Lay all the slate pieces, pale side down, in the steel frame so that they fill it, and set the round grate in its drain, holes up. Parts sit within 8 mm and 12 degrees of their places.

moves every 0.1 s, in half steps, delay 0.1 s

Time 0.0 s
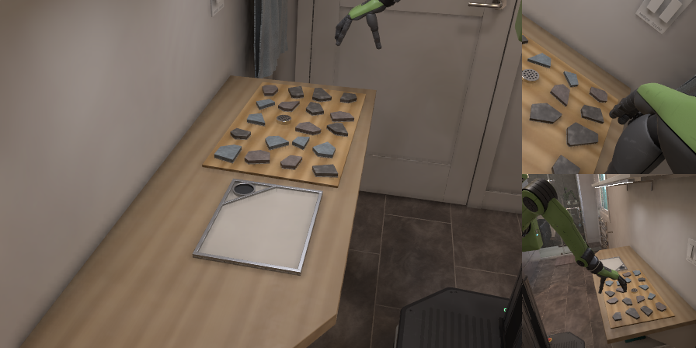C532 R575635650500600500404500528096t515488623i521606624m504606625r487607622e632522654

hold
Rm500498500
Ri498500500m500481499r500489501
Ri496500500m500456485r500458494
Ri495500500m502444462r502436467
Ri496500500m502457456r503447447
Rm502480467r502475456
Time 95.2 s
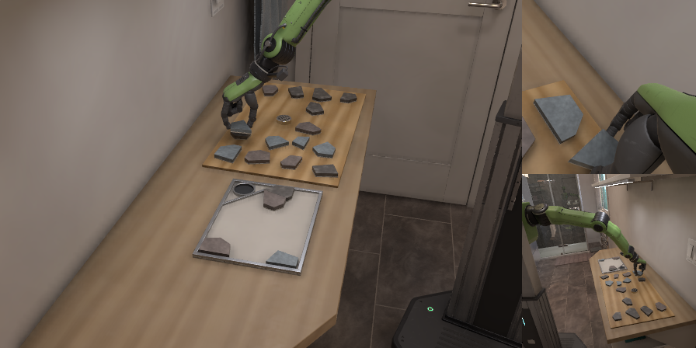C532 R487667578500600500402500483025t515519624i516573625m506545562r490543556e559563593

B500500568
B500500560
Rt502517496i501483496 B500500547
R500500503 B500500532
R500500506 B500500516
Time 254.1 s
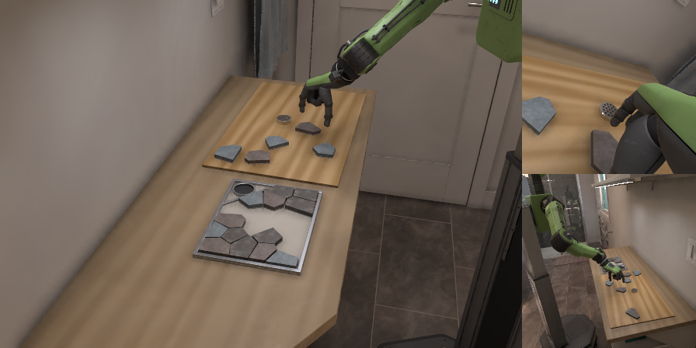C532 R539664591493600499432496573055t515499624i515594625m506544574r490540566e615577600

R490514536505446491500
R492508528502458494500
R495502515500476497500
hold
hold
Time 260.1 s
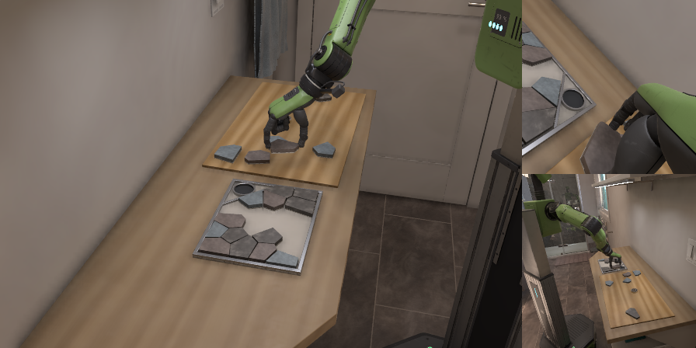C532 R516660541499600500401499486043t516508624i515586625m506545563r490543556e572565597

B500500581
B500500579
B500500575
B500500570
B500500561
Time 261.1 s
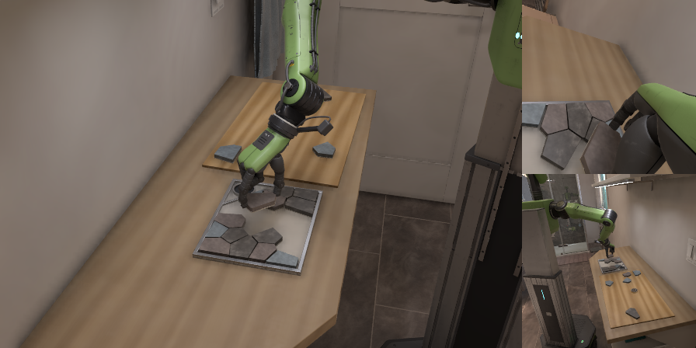C532 R503661487499600499416499445043t516508624i515586625m506545563r490543556e529566558

hold
hold
hold
hold
R500502503
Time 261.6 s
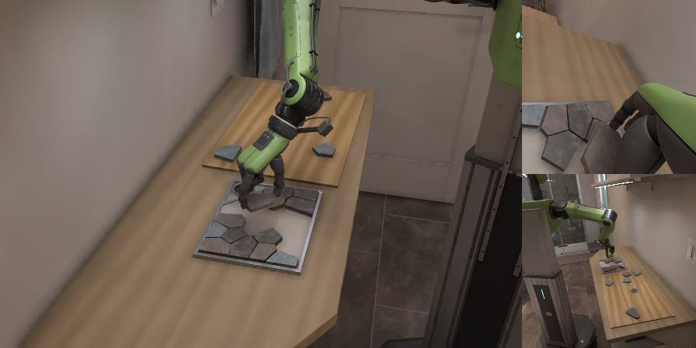C532 R503661487499600499416499446043t516508624i515586625m506545563r490543556e529566558

R500506506
hold
R500500503500502500500
hold
hold
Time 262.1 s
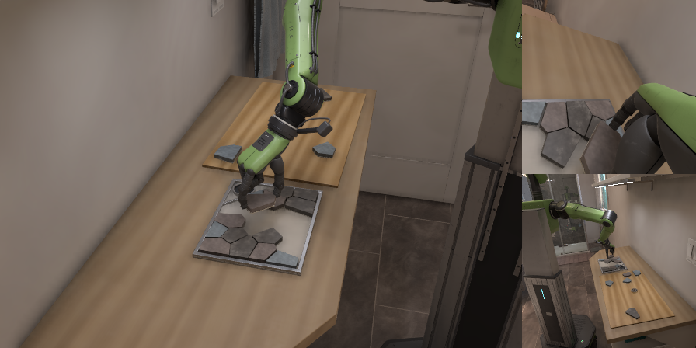C532 R503661488499600499416499446043t516508624i515586625m506545563r490543556e530566559

R501500498t500519499
R500510500e502512501
R500526500e500528500
R498542499e505546504
R500550497e509556505
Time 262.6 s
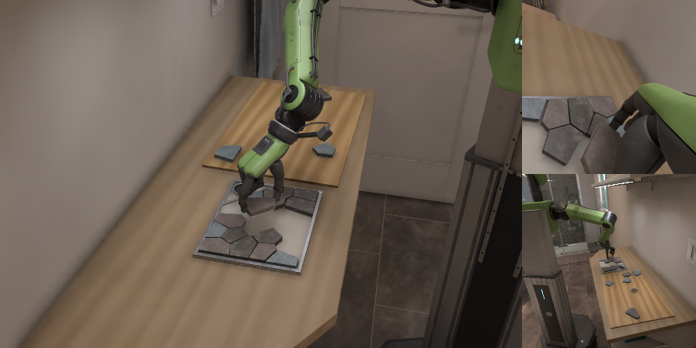C532 R503665488499600499416499446043t515507624i515586625m506545563r490543556e530569559

R500548497e505552504
R501540498e491534495
R500522497e490518494
Re495504496
hold
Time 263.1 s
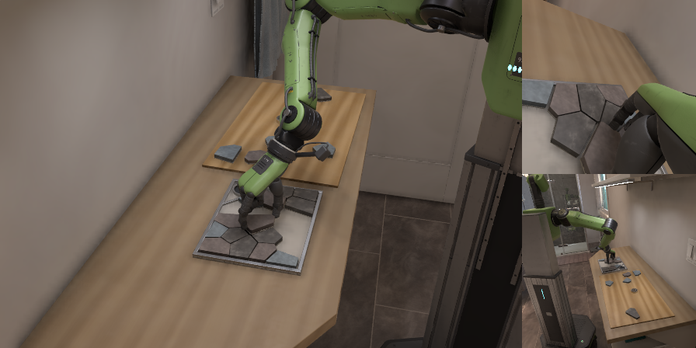C532 R503675488499600499416499446043t515507624i515586625m506545563r490543556e530580559

hold
R502500501
hold
R498500499
R498500496499498502500
R497500495
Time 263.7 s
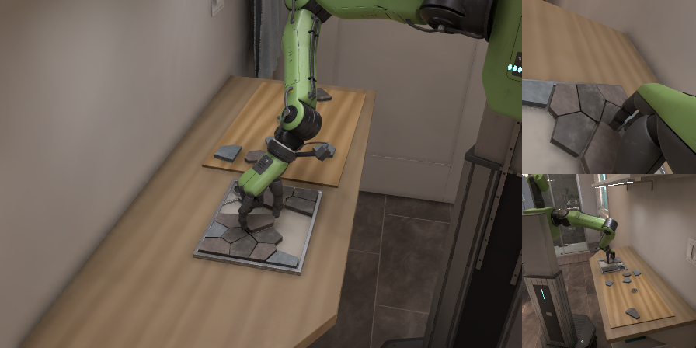C532 R503675488499600499416499446043t515507624i515586625m506545563r490543556e530580559

R497500497497500500500t501518499
R498500499t501509500i501491500
Rt500499500i500501500
Rt500498500i500502500
Rt500497500i500503500
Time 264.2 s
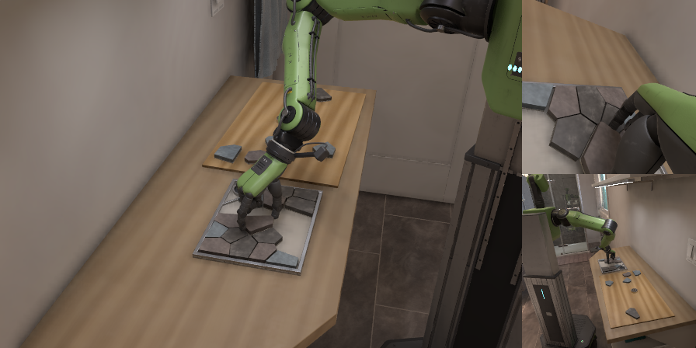C532 R502675487499600498416498446046t515506624i515588625m506545563r490543556e531581559

Rt500497500i500503500
Rt500496500i500504500m500499503r500499503
Rm500499507r500499505
Ri500502500m500499509r500499505
Rm500500506r500499506
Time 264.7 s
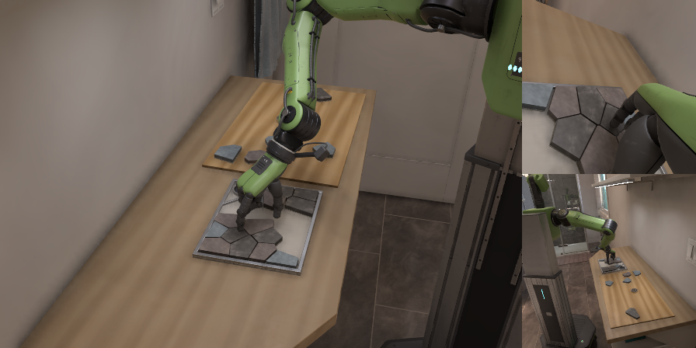C532 R502675487499600498416498446051t515502624i515592626m506543567r490542559e531581559

Rm500500505r500499505
Rr500499504
hold
Rr500499501
R500494500e502496501
R500484500r500500501e502484501
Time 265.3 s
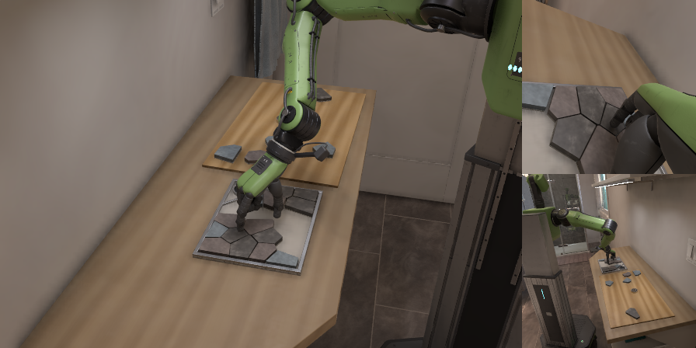C532 R502675487499600498416498446051t515501624i515592626m506543574r490540565e531581559

R502468501e502470501
R502454501e495452496
R502442501e485436490
R500442500e483436489
R500444500e488442492
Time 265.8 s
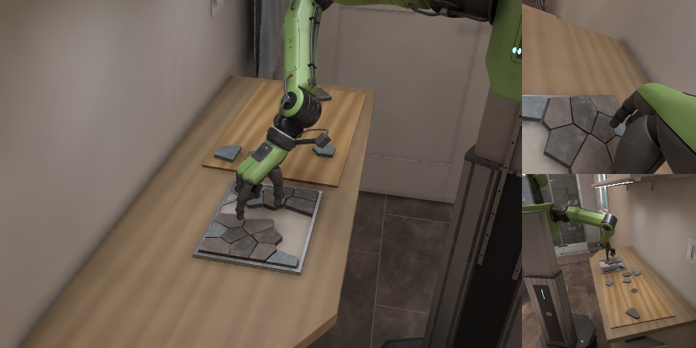C532 R502666487499600498416498446051t515501624i515592626m506543574r490540566e529571559

R502450501e498452499
R502450504e498452499
R502450504e500454500
R500458503e510466506
R502472501e522486514
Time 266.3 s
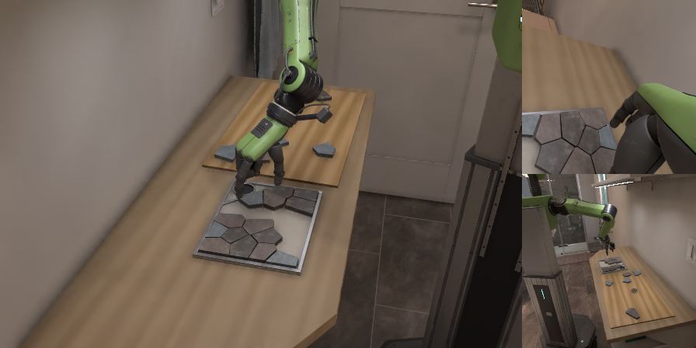C532 R502651487499600499416499446051t515501624i515592626m506543574r490540566e529555558

hold
hold
hold
hold
hold
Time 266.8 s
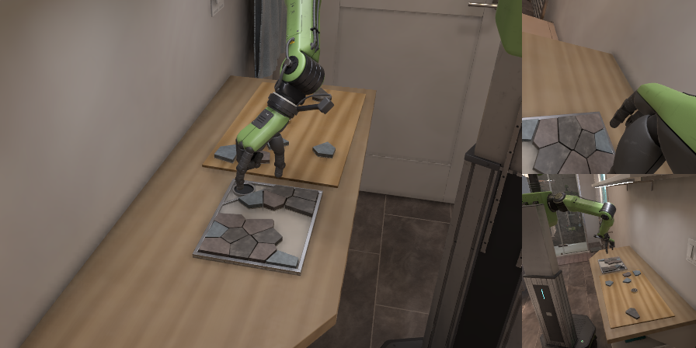C532 R502649487499600498416498446051t515501624i515592626m506543574r490540566e531555560

B500500498
B500500487
B500500469
R500500503 B500500451
B500500439
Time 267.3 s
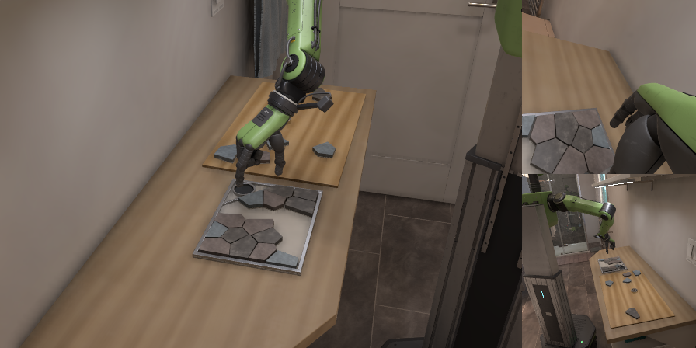C532 R502649492499600498414498449051t515501624i515592626m506543574r490540566e534555563

B500500435
B500500437
B500500448
B500500464
B500500484
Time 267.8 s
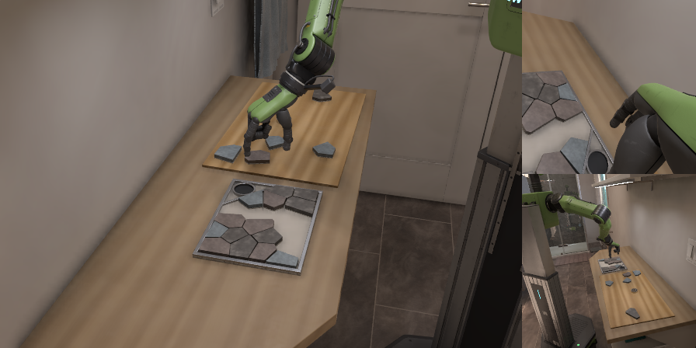C532 R507649520499600498405498469051t515501624i515592626m506543574r490540566e552555582

hold
R500498497
hold
hold
hold
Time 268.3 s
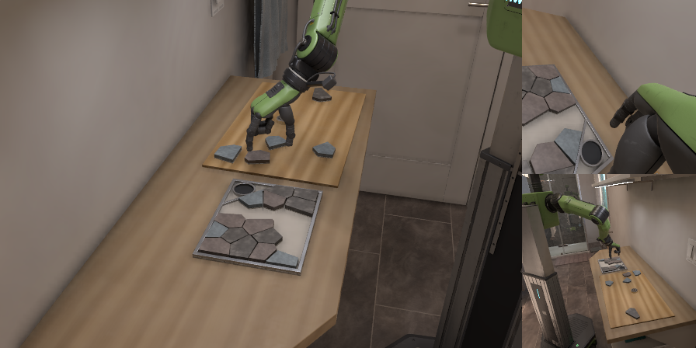C532 R508649523498600498404498471051t515501624i515592626m506543574r490540566e555555585

R493512523501510498500t500502500i500498500
R487528549501520498500t500505500i500496500r500500499
R481540578503530497500t500501500i500499500r501500500
R479546598503538497500t500506500i500494500r500500499
R480546609501540498500t500499500i500501500r500500501
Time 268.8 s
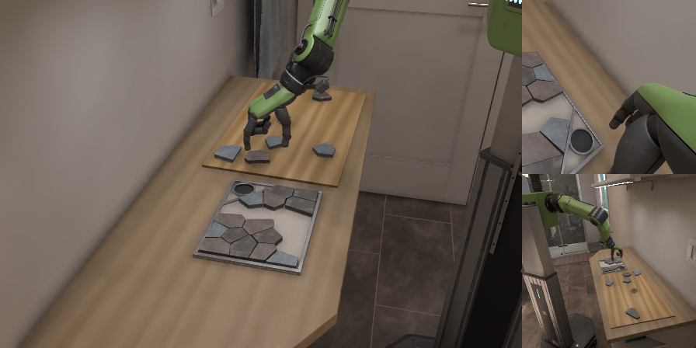C532 R506654532500600499401499483047t515504624i515589626m506543574r490540566e557557585

R485542610501540498500
R489532593500534500500t500497500
R493524573502526501500
R496514541502516501500
Rr500500499
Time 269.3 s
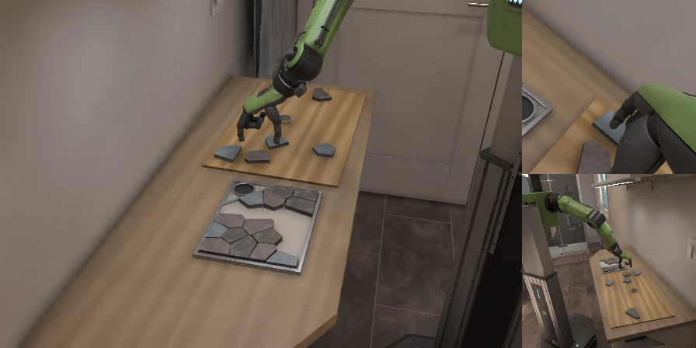C532 R502664557500600499401501515048t515504624i515590626m506543574r490540567e562560586

hold
hold
hold
hold
R500510500e500508500
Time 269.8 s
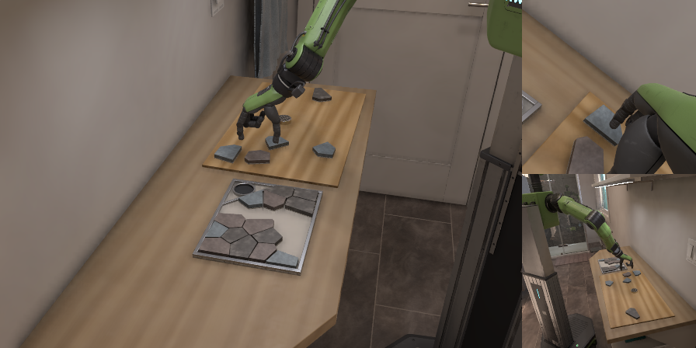C532 R501664559500600500402500518048t515503625i515590626m506543574r490540566e563560587

R500526500e498526499
R500542500e503544500
R498548499e506552500
R498546499e500546500
R498534499e493530499
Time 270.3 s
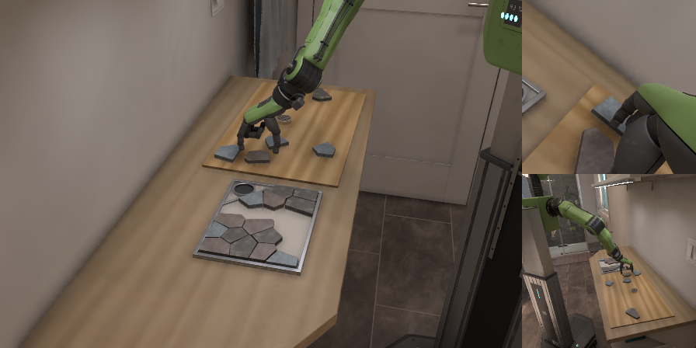C532 R502673559500600500402500518048t515503625i515590626m506543574r490540566e564568587

hold
hold
hold
hold
hold
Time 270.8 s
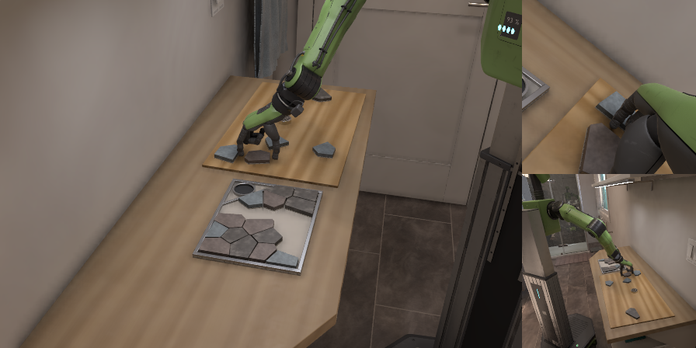C532 R501676559500600500402500518048t515503625i515590626m506543574r490540566e563572587

Rt500503500i500497500
Rt500504500i500496500
Rt500504500i500496500
Rt500504500i500496500
Rt500504500i500496500
Rt500504500i500496500
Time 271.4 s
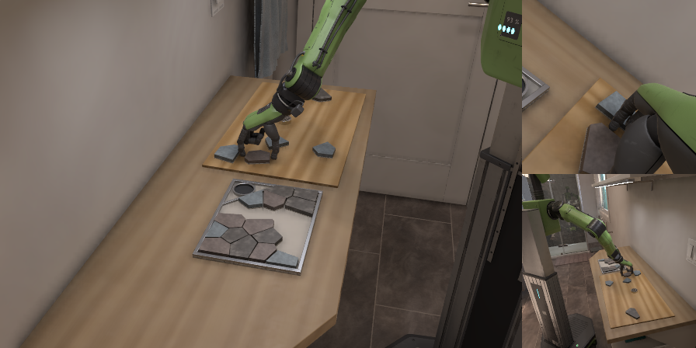C532 R501676559500600500402500518041t515508624i515585626m506543574r490540566e563572587

Rt500503500i500496500
Rt500499500i500500499
Rt500505500i500494500
Rt501512499i501488499m500500497r500500497
Rt501518498i502482498
Rm500500497r500500497
Rt501519498i502482498m500500497r500500497
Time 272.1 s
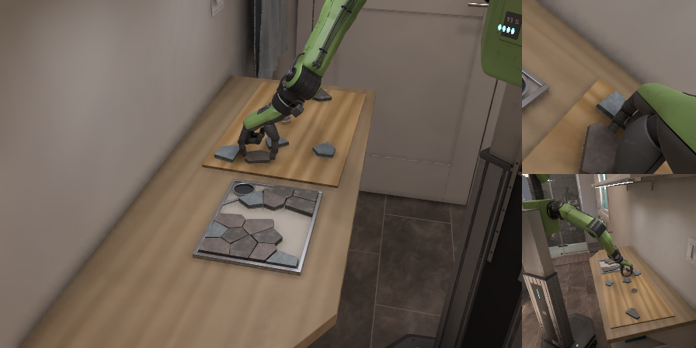C532 R501676559500600500402500518036t515511624i515581625m506543571r490541563e563572587

Rm500500497
Rm500500497r500500497
R500498500m500500497r500501497
R500488500501500498500
R500476500504500495500m500500497r500501497
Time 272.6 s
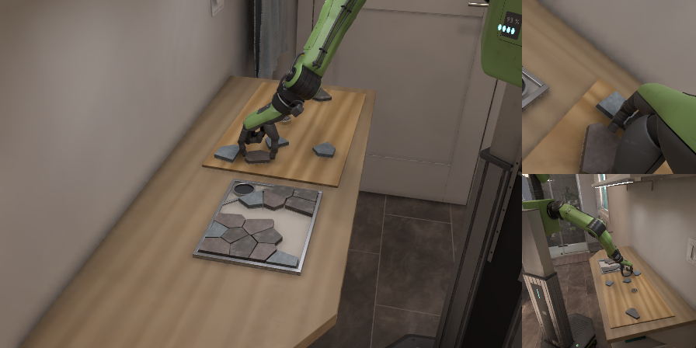C532 R501676559500600500402500518036t515511625i516581625m507544567r490541559e563572587

R498462496514502496500
R501456490521504500500
R505464470515502505500t502519498m500501498r500501499
R509474447502500510500
R511474423497502513500
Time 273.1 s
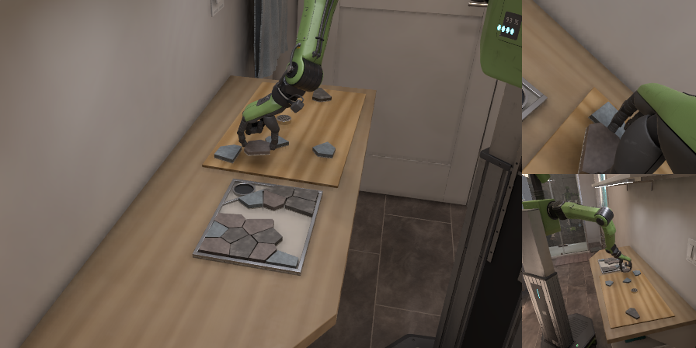C532 R501667555500599511402498519036t515511625i516581625m507544564r490542556e547558582

R512470403494502513500
R508470389494502510500
R501470382494504508500
R496468384495504503500
R495464388494502498500
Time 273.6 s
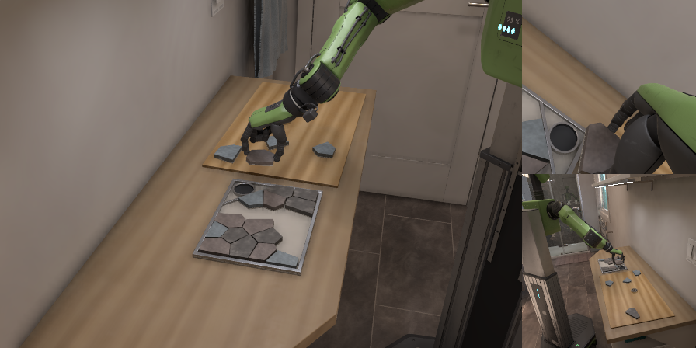C532 R503660529491599506403490523036t515511625i516581625m507545563r490543556e569587583

R496462391494502495500
R496462394493502489500
R495466407493500489500
R497472426495498490500
R500484460497498495500
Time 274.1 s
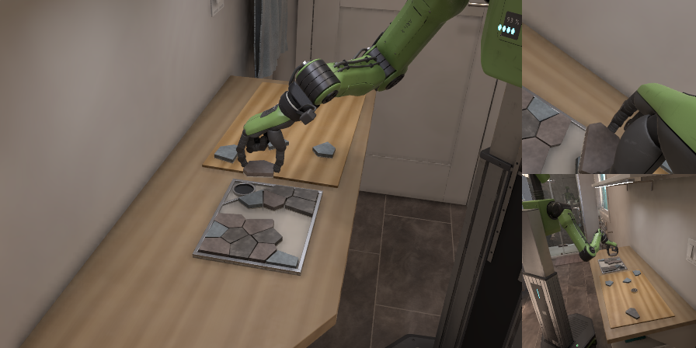C532 R503651503498600501403498524036t515511625i516581625m507545563r490543556e573617557

hold
hold
hold
hold
hold
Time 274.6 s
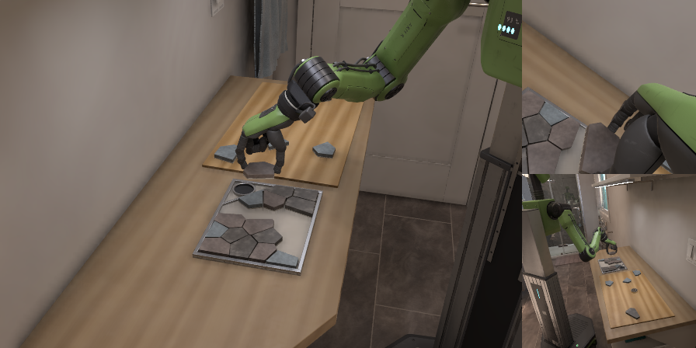C532 R503649500500600500403500523036t515512625i516581625m507545563r490543556e572620551

R500504500
R500516500e498518499
R500534500e498538499
R501548498e500550497
R500554497e501550498
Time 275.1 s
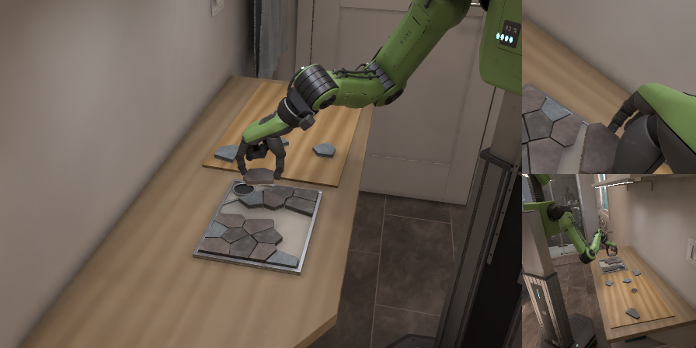C532 R503655500500600500403500524036t515512625i516581625m507545563r490543556e572624551

R501554498e503548497
R501546498e500548497
R501532498e496540499
Rt503518497i501482497
hold
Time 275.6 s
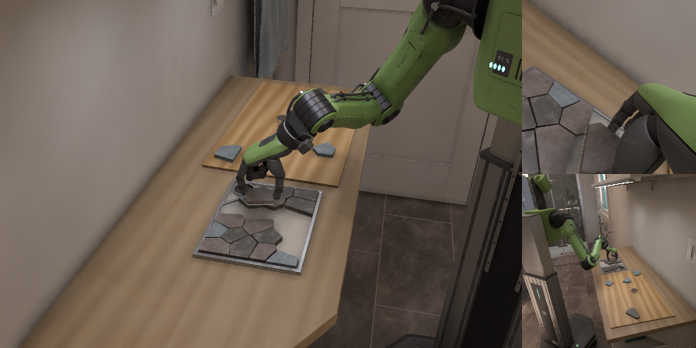C532 R503666500500600500403500523036t515511625i516581625m507545563r490543556e572636551

hold
hold
Rt500519498
R500502500
R500512500e500512500
R500526500e498528499
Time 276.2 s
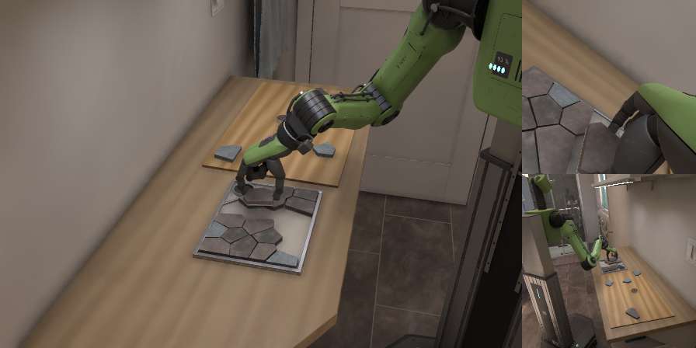C532 R503666500500600500403500523036t517511624i515581625m507545563r490543556e572637551

R500540500e498542499
R501544498e500546497
R501542498e500544497
R501528498e500530497
Rt499519498
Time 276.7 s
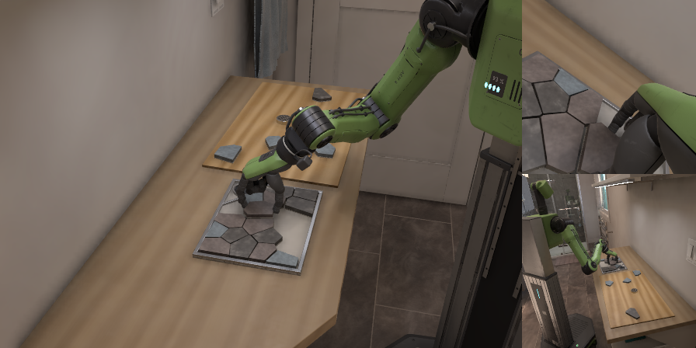C532 R503677500500600500403500524036t517511624i515581625m507545563r490543556e572648551

hold
hold
hold
R497500500
R496500499
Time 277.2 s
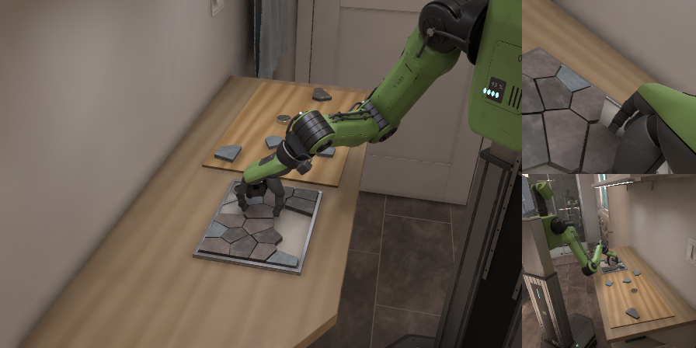C532 R503677500500600500403500523037t515511624i515581625m507545563r490543556e572648551

hold
Rt501514499i501487499
Rt500505500i500495500
Rt500499500i500501500
Rt500498500i500502500
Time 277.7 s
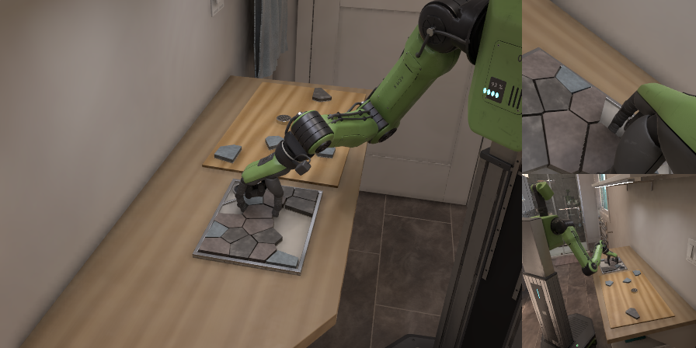C532 R502677500500600500403500524037t515511624i515581625m507545563r490543556e572648551

Rt500497500i500503500
Rt500496500i500504500
Rt500496500i500505500m500499505r500498504
Rt500498500m500500506r500499505
Rm500500506r500499505
Rm500500506r500499506
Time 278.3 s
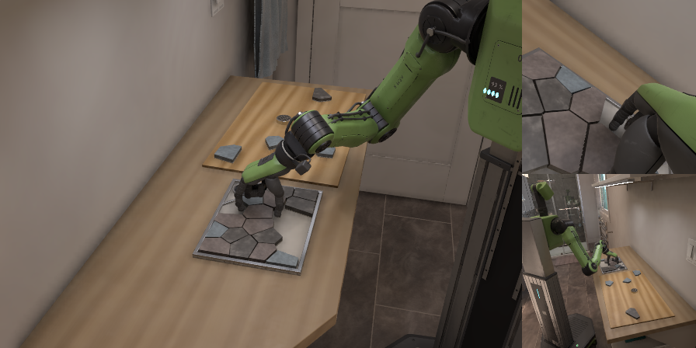C532 R502677500500600500403500524045t515505624i515587625m507544567r490541559e572648551

Rm500499505r500499505
hold
Rm500500502r500500502
hold
R500492500e498492499
R500478500e498478499
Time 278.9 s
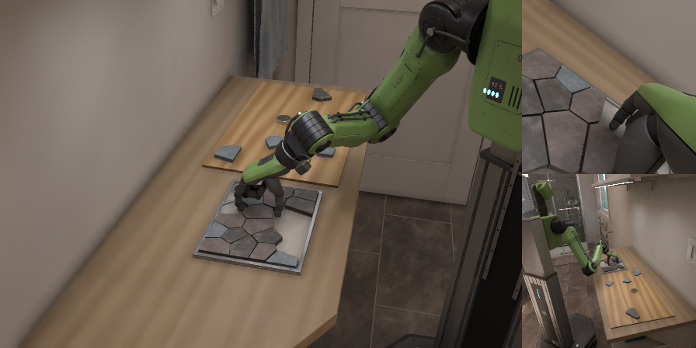C532 R502677500500600500403500524045t515505624i515588625m507543574r490540566e572648551

R500462500e498464499
R500450500e496456499
R500444500e496454499
R500446500e496454499
R499454502e500454500
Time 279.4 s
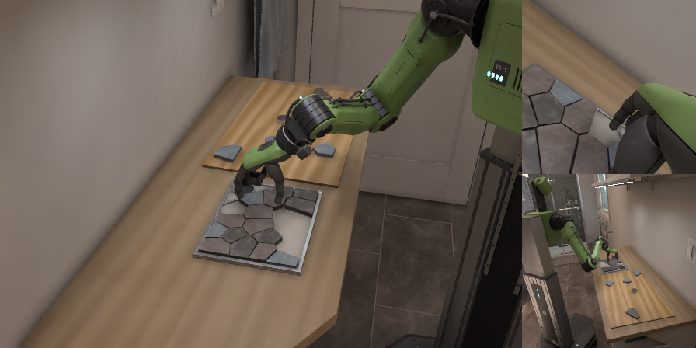C532 R502667500499600500403499524046t515505624i515588625m507544574r490540566e571639550

R499456502e500454500
R500454500e500454500
R500454500e500454500
R500454500e500454500
R502460501e503454500
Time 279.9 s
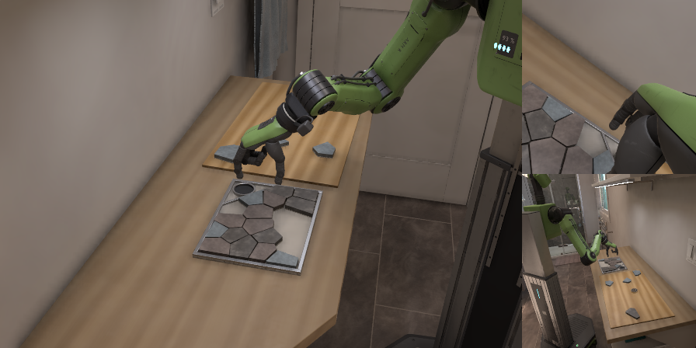C532 R502655499499600500403499524046t515505624i515588625m507544574r490540566e571627550

R502472501e504464501
Re503482500
hold
hold
hold
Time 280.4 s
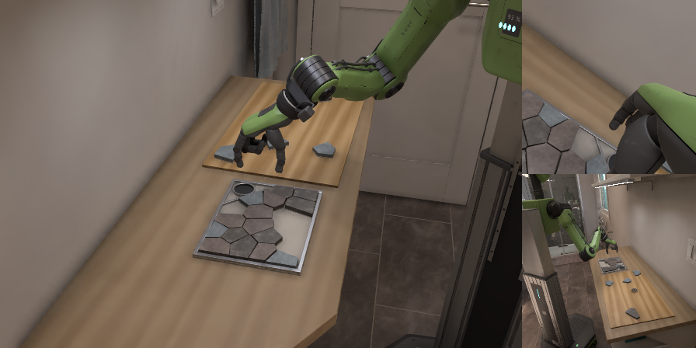C532 R502649500500600500403500524046t515505624i515588625m507544574r490540566e572620551

R497500503
R494512526499504507500
R486526556498506512500
R480540588496508517500
R472546610493508518500
